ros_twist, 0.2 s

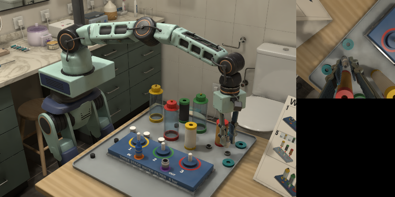R 745 44 77, 6 -3 -100, -51 -86 0, 22. Base. Camera 1167 -946 794, -55 70 -47, 79 61 -2

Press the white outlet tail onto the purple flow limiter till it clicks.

twist: {linear: {x: -0.073, y: -0.142, z: 0.143}, angular: {x: 0.00, y: 0.00, z: 0.00}}
gripper: {position: 0.013}
cmd_vel: {linear: {x: 0.000, y: 0.000}, angular: {z: 0.00}}
